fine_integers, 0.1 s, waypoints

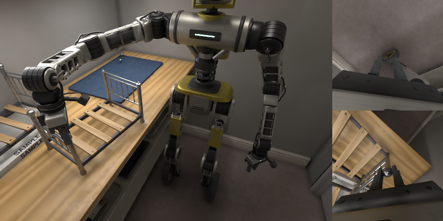R 566 -302 994, 0 0 -100, 64 77 0, 25. L 49 350 513, 0 0 -100, 71 -71 0, 30. Base. Camera 827 150 1430, -73 -31 -62, -39 92 0
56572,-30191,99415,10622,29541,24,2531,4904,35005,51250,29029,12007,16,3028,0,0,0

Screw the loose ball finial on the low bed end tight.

56573,-30211,99418,17328,26172,14,1552,4937,34987,51252,29099,11846,-14,3028,-61,0,0
